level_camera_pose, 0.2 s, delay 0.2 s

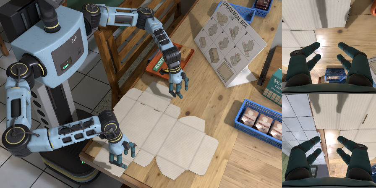R -56 1049 551, 25 96 -15, 52 0 86, 42, tips 19 -29 131, 19 29 131, -19 29 131, -19 -29 131. L 206 1073 936, 28 94 -17, 52 0 86, 44, tips 19 30 131, 19 -30 131, -19 -30 131, -19 30 131. Base. Camera 1139, 1 76 65, 100 -1 0
R486762388525596485552500586042t500500500i500500500m500500500r500500500 L552768484528594483552500586044t500500500i500500500m500500500r500500500 B500500500

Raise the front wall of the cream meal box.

R493773382529594482552500585044t500499500i500502500m500502500r500498500 L552774484529594482552500586044
